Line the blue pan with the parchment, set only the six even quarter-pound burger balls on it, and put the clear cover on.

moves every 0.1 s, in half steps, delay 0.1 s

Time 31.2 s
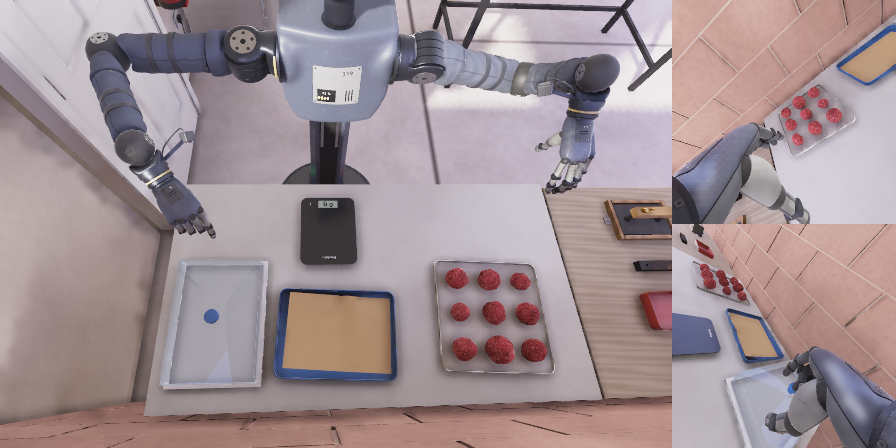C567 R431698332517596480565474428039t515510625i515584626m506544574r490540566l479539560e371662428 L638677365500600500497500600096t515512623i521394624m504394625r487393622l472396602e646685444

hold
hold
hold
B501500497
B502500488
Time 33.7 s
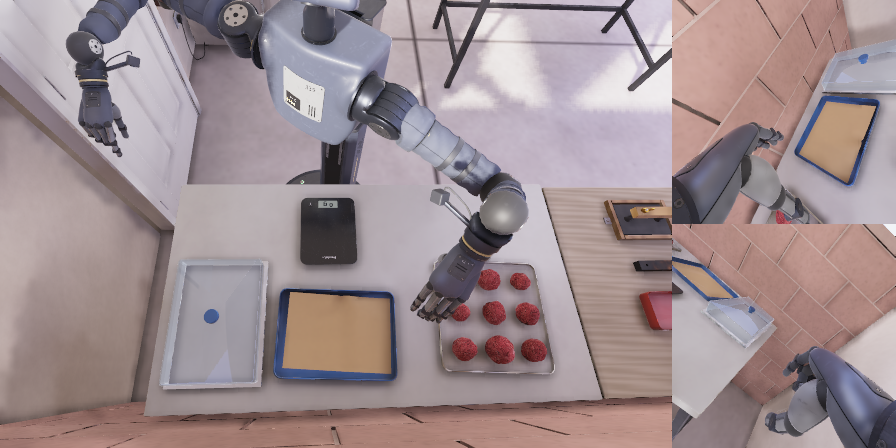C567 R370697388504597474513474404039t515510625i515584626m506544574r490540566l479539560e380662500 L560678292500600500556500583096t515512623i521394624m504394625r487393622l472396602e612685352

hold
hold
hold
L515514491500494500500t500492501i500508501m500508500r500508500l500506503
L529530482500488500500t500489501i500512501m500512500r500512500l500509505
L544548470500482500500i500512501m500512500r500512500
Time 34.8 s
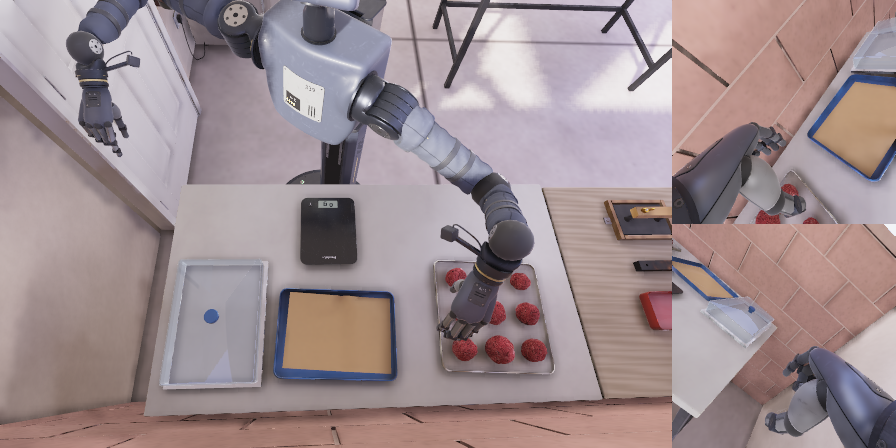C567 R370697388504597474513474404039t515510625i515584626m506544574r490540566l479539560e380662500 L577696280499600501534500594074t515497625i521409626m504407625r488408622l472407608e611697360

L563568457498474498500t500502500e501514518
L565568458498472500500e499514514
L563570457498472500500t500502500
L558572461500474500500
L544576470500482500500
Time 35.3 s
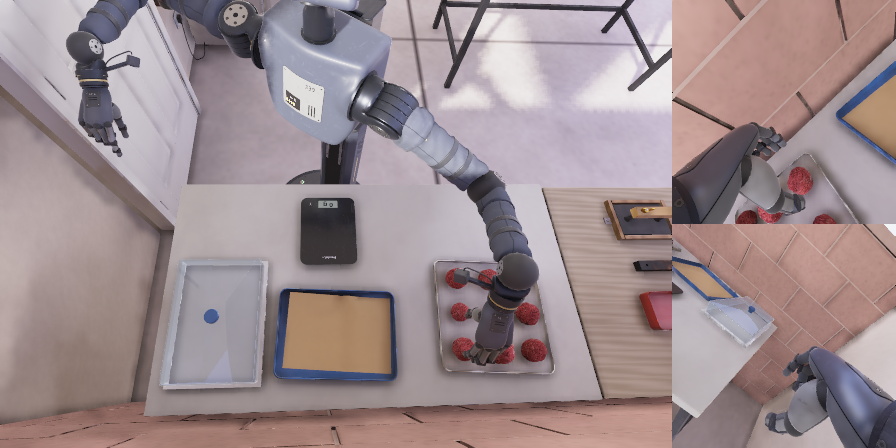C567 R370697388504597474513474404039t515510625i515584626m506544574r490540566l479539560e380662500 L592713269500600500512500599074t515498625i521409626m504408625r488408622l472407608e611700363

L527576480498490498500
L513562491498494498500
L504542496
L500520500
L500506500
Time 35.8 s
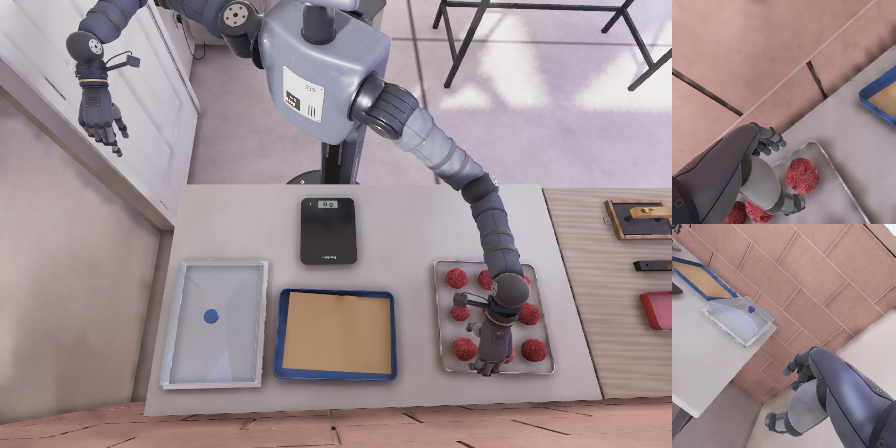C567 R370697388504597474513474404039t515510625i515584626m506544574r490540566l479539560e380662500 L599731265500600500501500600074t515498625i521409626m504408625r488408622l472407608e609704365

hold
hold
L498520500
L498542500
L500556500
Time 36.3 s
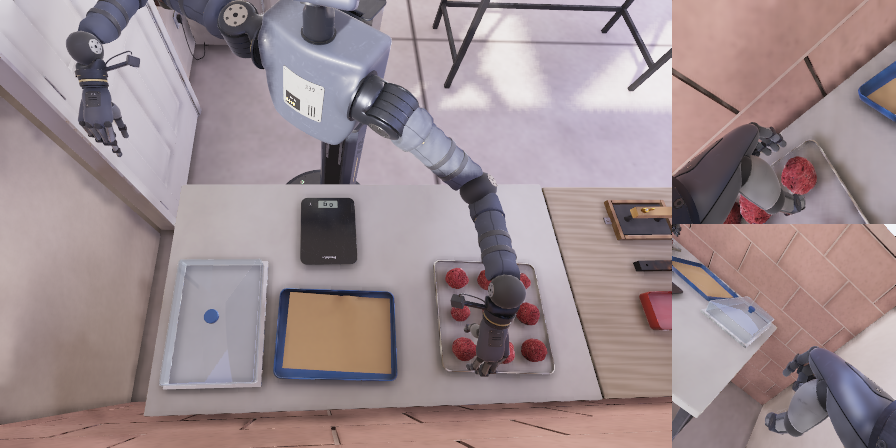C567 R370697388504597474513474404039t515510625i515584626m506544574r490540566l479539560e380662500 L599735265500600500502500600074t515498625i521409626m504408625r488408622l472407608e608705365

L500558500
L500552500
L500538500e498508508
L500522502
hold
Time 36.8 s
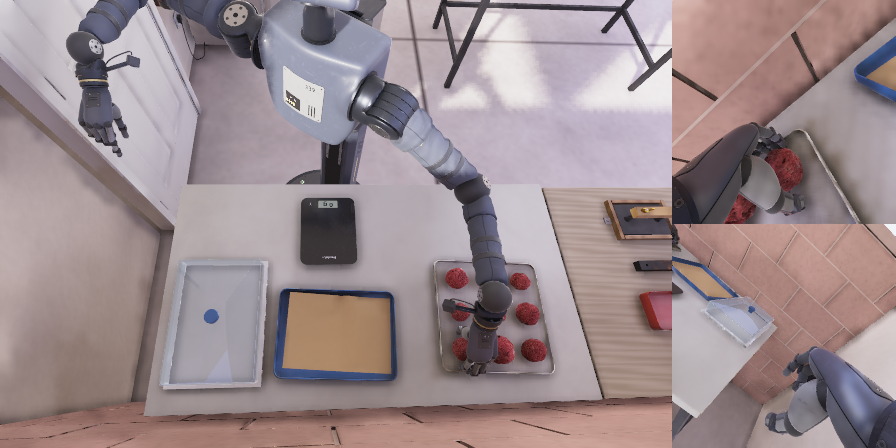C567 R370697388504597475513474404039t515510625i515584626m506544574r490540566l479539560e380662500 L599748264500600500502500600074t515498625i521409626m504408625r488408622l472407608e606709367

L500500500
Lt500497500i500503500m500504500r500504500l500504501
Lt500489500i500511500m500512500r500512500l501512501
Lt500489500i500511500m500512500r500512500l500513501
Lt500490500i500510500m500510500r500510500l500505500
Lt500497500l500503500
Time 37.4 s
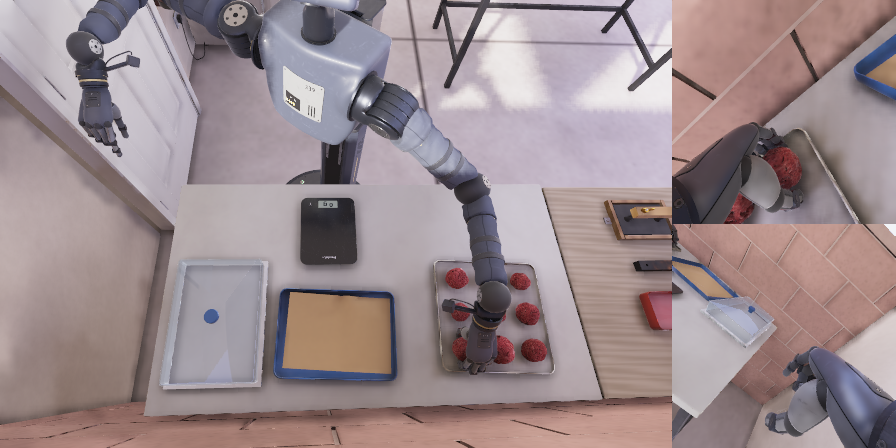C567 R370697388504597474513474404039t515510625i515584626m506544574r490540566l479539560e380662500 L599748264500600500502500600056t515489625i521418626m504418625r488418622l473418609e607710367

Lt500498500
Lt500497500
Lt500498500i500503500r500506500l500506500
L500496500t500497499i500504499m500502499r500507500l500506500
L500478500m500503499r500506500l500505500
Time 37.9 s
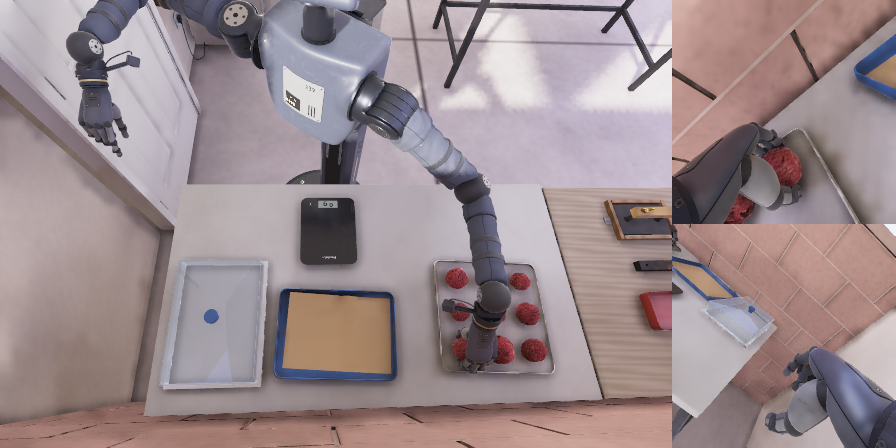C567 R370697388504597474513474404039t515510625i515584626m506544574r490540566l479539560e380662500 L599748264500600500502500600047t515485625i521424626m504422626r488426622l473424609e607710367

L500454500m500503500l500503500
L496432500t500497500
L488422501r500501500
L464426500i500502500
L438444498r500501500l500501500
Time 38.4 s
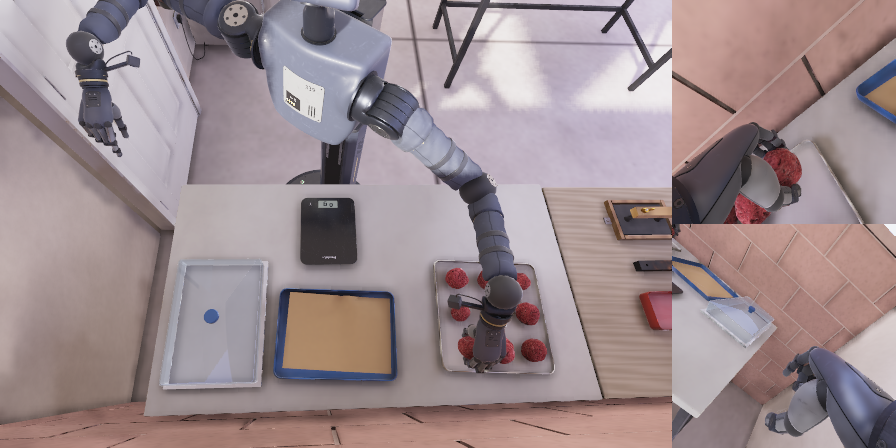C567 R370697388504597474513474404039t515510625i515584626m506544574r490540566l479539560e380662500 L597733264500600500501500600044t516484624i521426625m504424626r488430622l473428609e608706365

L416468497m500502499r500501500
L402488498r500502500e497486476
L396498500t499498500m500502500l500501500e496484472
L396500500e492482465
L394498498t499499500e490478459
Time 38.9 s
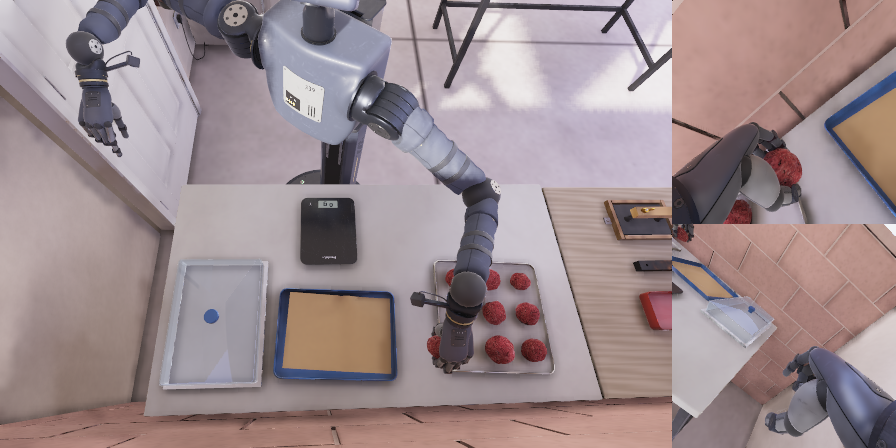C567 R370697388504597474513474404039t515510625i515584626m506544574r490540566l479539560e380662500 L573727264501600500501500600044t515485624i521427625m504425625r488432622l473430609e608701359

L394498498500502502500t500498500
L396498498
L396498500
L396500500
L396502498
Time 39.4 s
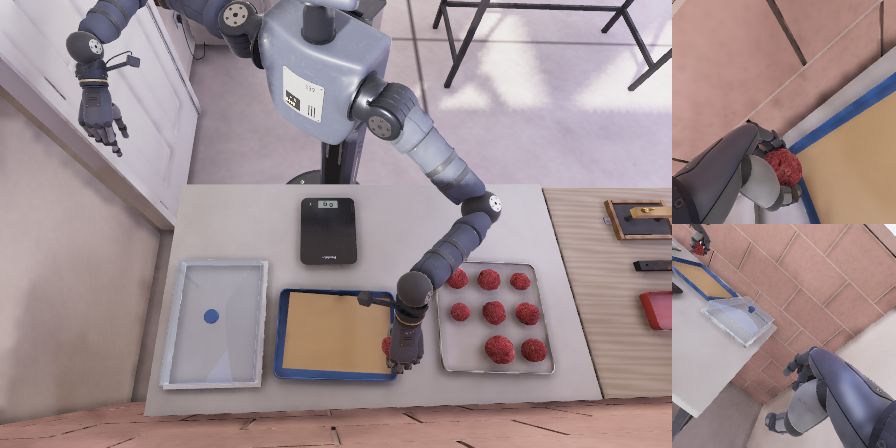C567 R370697388504597475513474404039t515510625i515584626m506544574r490540566l479539560e380662500 L544727264500600500502500600044t515485625i521427625m504425626r488432622l473430609e603695345

L394500498
L394498498
L394498500
L394498500
L394498500
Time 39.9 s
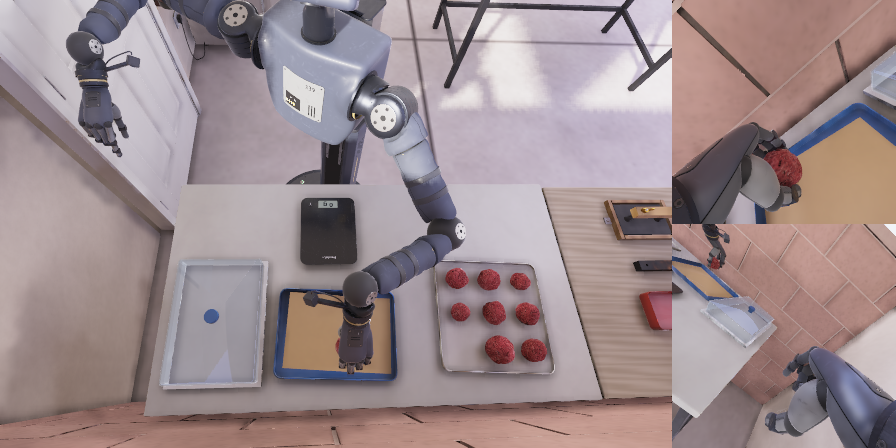C567 R370697388504597475513474404039t515510625i515584626m506544574r490540566l479539560e380662500 L516727264500600500502500600044t515485625i521427625m504425626r488432622l473430609e582705332

L396500498
L408514499
L424528500
L456536501
L484534501
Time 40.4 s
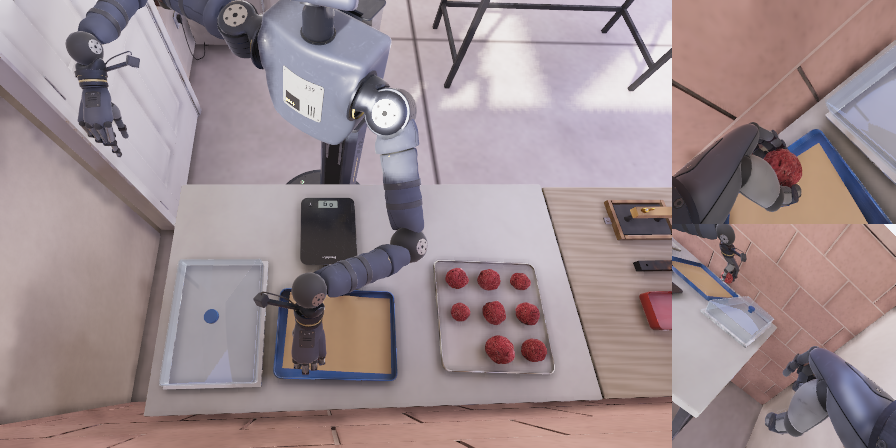C567 R370697388504597475513474404039t515510625i515584626m506544574r490540566l479539560e380662500 L491731263500600501502499600044t515485625i521427625m504425626r488432622l473430609e559710326

L498522500
hold
hold
hold
L502516500
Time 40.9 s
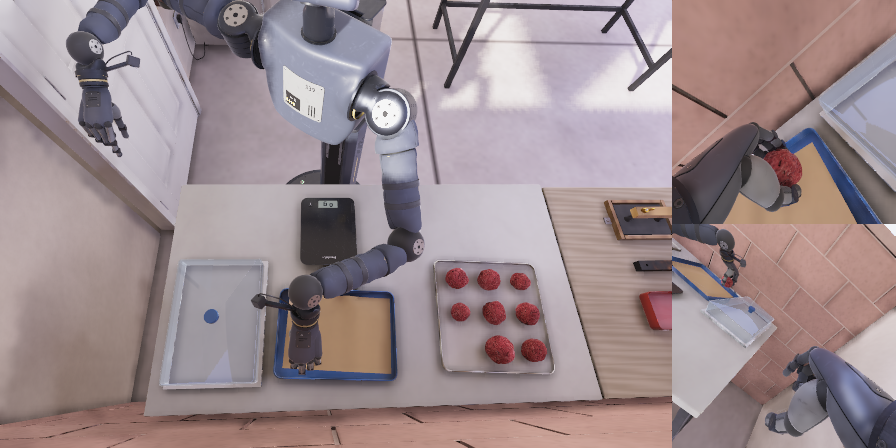C567 R370697388504597474513474404039t515510625i515584626m506544574r490540566l479539560e380662500 L490735263500600500502500600044t515485625i521427625m504425626r488432622l473430609e557712327

L502534500
L502542500
L500540500
L500534502
L500530502t500498500
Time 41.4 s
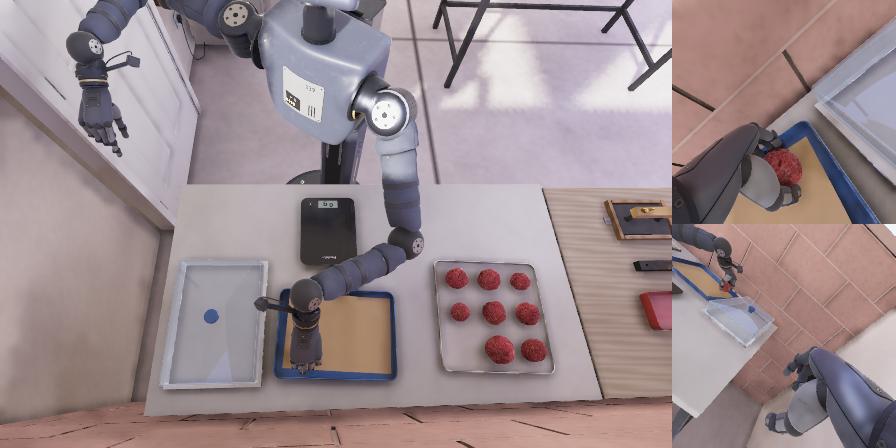C567 R370697388504597475513474404039t515510625i515584626m506544574r490540566l479539560e380662500 L490744263500600500502500600044t515485625i521427625m504425626r488432622l473430609e558715329

Lt500501500i500496501m500497500r500495500l500496501
Lt500506500i500489501m500491500r500488501l500488501
Lt500510500i500485500m500487500r500482500l500481499
Li500488500r500484499l500486499
Lr500490499
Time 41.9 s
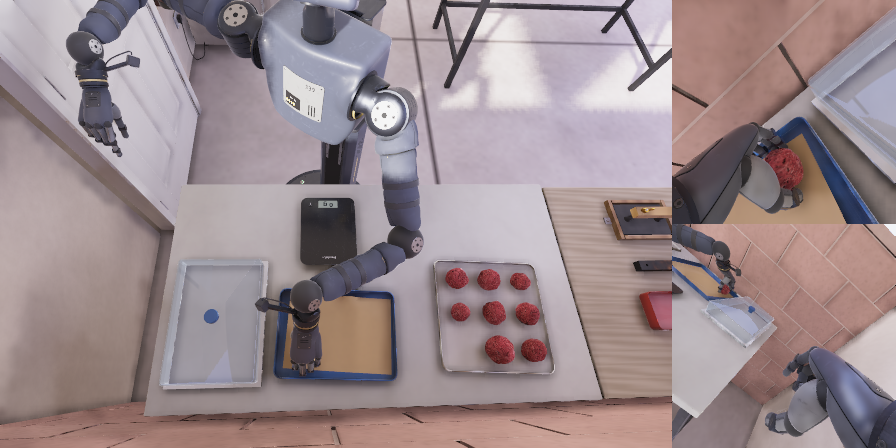C567 R370697388504597474513474404039t515510625i515584626m506544574r490540566l479539560e380662500 L490747263500600500502500600063t515492625i521415626m504414626r487417622l473414610e558716330

Li500498500l500498499
Ll500498499
hold
Ll500501501
hold
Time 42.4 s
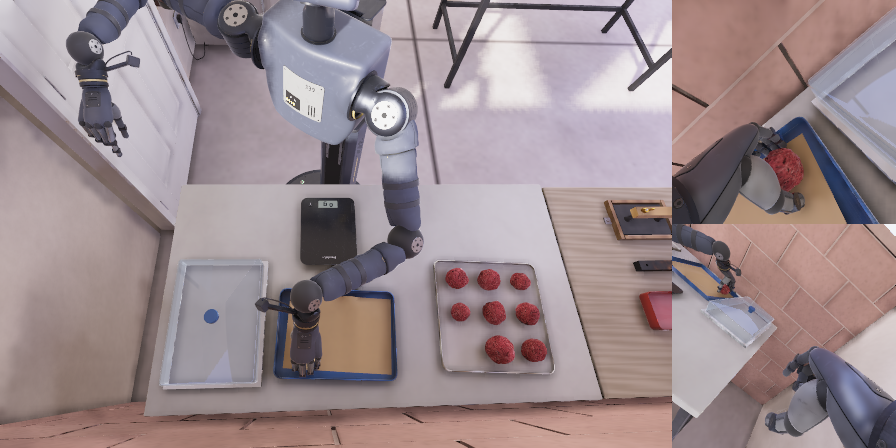C567 R370697388504597474513474404039t515510625i515584626m506544574r490540566l479539560e380662500 L490747263500600500502500600069t515496625i521411626m504411626r487410622l473409608e558716330

Ll500501500
Ll500499500
L500496500t500502500i500498500m500497500r500498500l500496499
L500478500
L502452500
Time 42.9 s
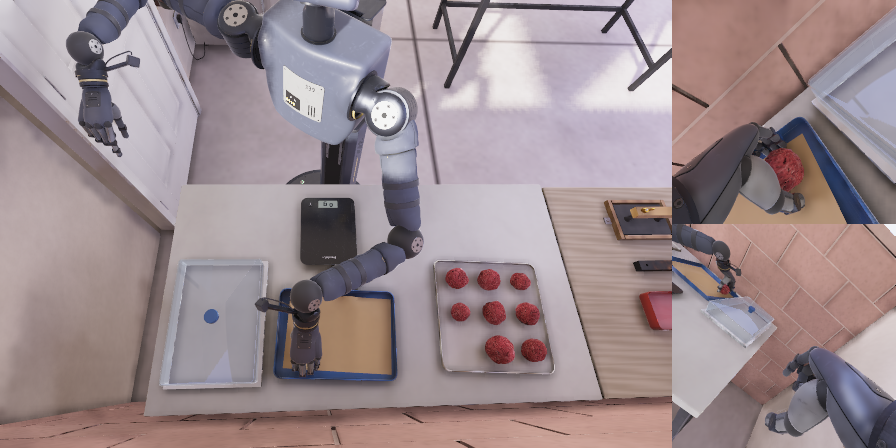C567 R370697388504597474513474404039t515510625i515584626m506544574r490540566l479539560e380662500 L490746264500600500502500600072t515496625i521410626m504410626r487409622l473407608e558716330

L504428502
L512416507
L541432518
L572460532e574482510
L592484541
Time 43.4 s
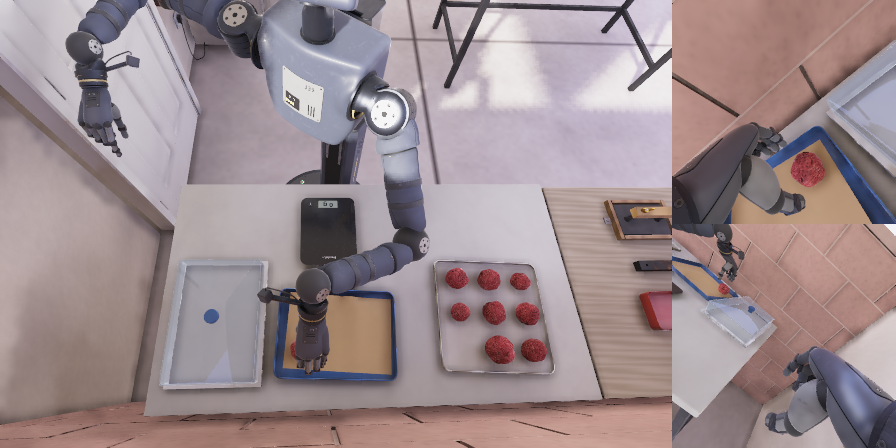C567 R370698388504597474513474404039t515510625i515584626m506544574r490540566l479539560e380662500 L499728267500600500502500600074t515497625i521409626m504409626r487408622l473408608e566710328

L600498544
L602506544
L598506544
L592504543
L588502541e589456561
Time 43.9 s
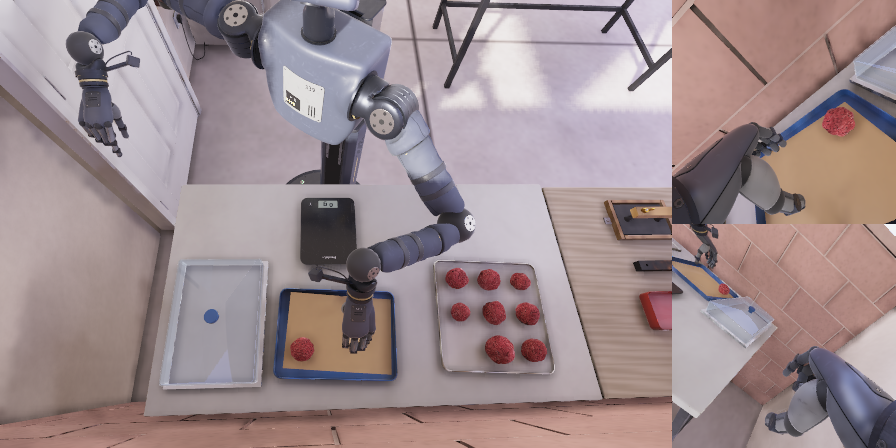C567 R370697388504597474513474404039t515510625i515584626m506544574r490540566l479539560e380662500 L523728278500600500502500600074t515497625i521409626m504409626r487408622l473408608e590705338

L586502541e564496576
L590504541e537542594
L596508544e526552606
L600508544
L602506546
